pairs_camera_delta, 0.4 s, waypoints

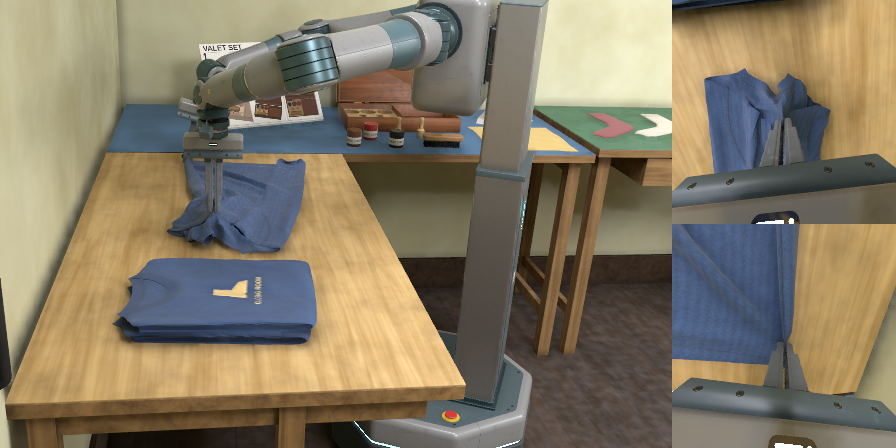R -429 -189 2275, -32 89 31, -94 -25 -25, 4. L -279 -42 1791, -6 93 37, -99 -1 -12, 4. Base. Camera 710, 5 -93 -37

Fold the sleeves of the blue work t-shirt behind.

R: position x=+4 y=-9 z=-6 rotation rx=-0.8 ry=+3.5 rz=-0.7 grip=+32 | L: position x=+0 y=+0 z=+0 grip=-4 | base forward=+0 left=+0 turn_left=+0.0
